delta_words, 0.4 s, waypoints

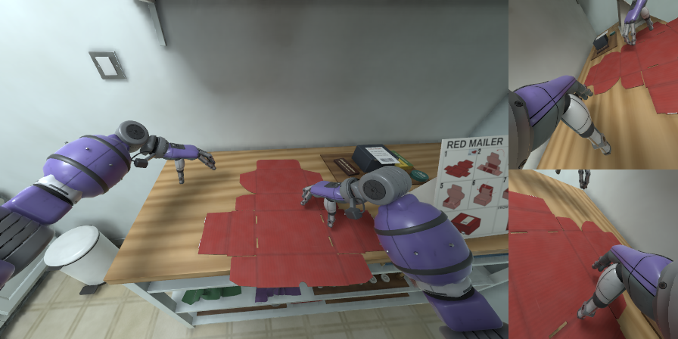R 194 442 322, 1 100 0, -56 1 83, 88, tips 14 -5 125, 21 96 127, 4 99 125, -12 100 122. L -200 397 450, 15 99 8, -86 17 -47, 96, tips 15 12 123, 21 -106 124, 4 -106 125, -13 -107 122. Base. Head -4 40. Camera 489, 0 64 77, 100 0 0

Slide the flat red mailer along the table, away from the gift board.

R right 164 up 2 near 30 tipnear 1 cw 27 open 1t500500500i500504499m500500500r500501500 L right 0 B500500500
